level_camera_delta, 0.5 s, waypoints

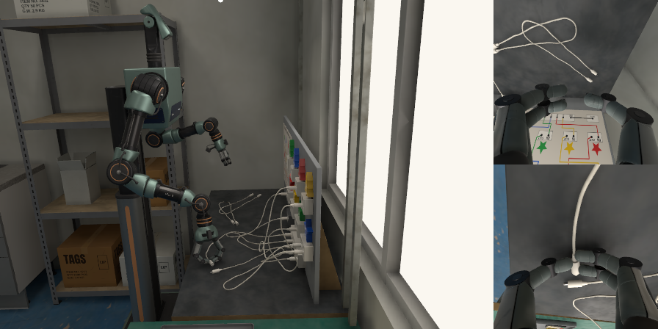R -164 733 1231, 11 97 -23, 90 0 44, 4, tips 0 -13 130, 12 7 129, -12 11 131. L -113 520 1879, 37 93 0, 1 0 100, 22, tips 0 20 129, 12 -19 131, -12 -19 130. Base. Camera 740, -1 27 96, 100 3 0

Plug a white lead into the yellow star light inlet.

R500466500500500500496t500515490i500489494m500486492 L500500500500500500499t500501500i500500500m500500500 B500500500
